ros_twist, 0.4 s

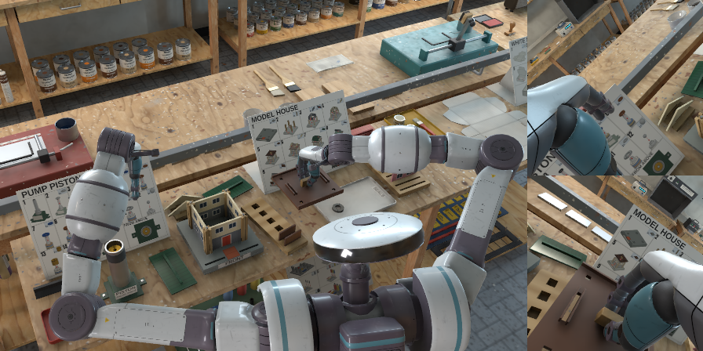R 716 -20 188, 6 2 -100, 94 32 7, 8, tips 21 43 153, 34 71 155, 9 72 154. L 661 540 303, 0 0 -100, -100 0 0, 119, tips 22 14 152, 30 -130 154, 6 -130 154. Camera -663 388 1449, 74 -14 -66, -16 -99 3

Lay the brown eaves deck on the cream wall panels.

right_twist: {linear: {x: -0.039, y: 0.239, z: 0.021}, angular: {x: 0.01, y: 0.00, z: 0.00}}
right_gripper: {position: 0.000}
right_thumb: {thumb_x: 0.000, thumb_y: 0.000, thumb_z: 0.000}
right_index: {index_x: 0.000, index_y: 0.000, index_z: 0.000}
right_middle: {middle_x: 0.000, middle_y: 0.000, middle_z: 0.000}
left_twist: {linear: {x: 0.000, y: 0.000, z: 0.000}, angular: {x: 0.00, y: 0.00, z: 0.00}}
left_gripper: {position: 0.119}
left_thumb: {thumb_x: 0.000, thumb_y: 0.000, thumb_z: 0.000}
left_index: {index_x: 0.000, index_y: 0.000, index_z: 0.000}
left_middle: {middle_x: 0.000, middle_y: 0.000, middle_z: 0.000}
